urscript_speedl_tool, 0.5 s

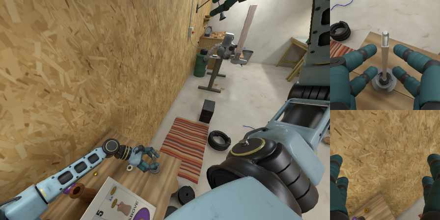R 113 -30 444, -69 28 67, 72 42 56, 112, tips 19 -66 131, 19 66 131, -19 66 131, -19 -66 131. L -52 560 227, 82 57 -1, -1 0 -100, 21, tips 19 19 131, 19 -19 131, -19 -19 131, -19 19 131. Base. Camera 664, 0 68 73, 100 0 0

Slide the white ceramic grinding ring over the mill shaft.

speedl(in_tool([0.007, -0.002, -0.002, 0.00, 0.00, 0.00]), a=5) # right
rq_move(0) # right
set_thumb([0.000, 0.000, 0.000]) # right
set_index([0.000, 0.000, 0.000]) # right
set_middle([0.000, 0.000, 0.000]) # right
set_ring([0.000, 0.000, 0.000]) # right
speedl(in_tool([0.011, -0.001, -0.054, 0.00, 0.00, 0.00]), a=5) # left
rq_move(206) # left
set_thumb([0.000, 0.000, 0.000]) # left
set_index([0.000, 0.000, 0.000]) # left
set_middle([0.000, 0.000, 0.000]) # left
set_ring([0.000, 0.000, 0.000]) # left
set_base([0.000, 0.000, 0.000])
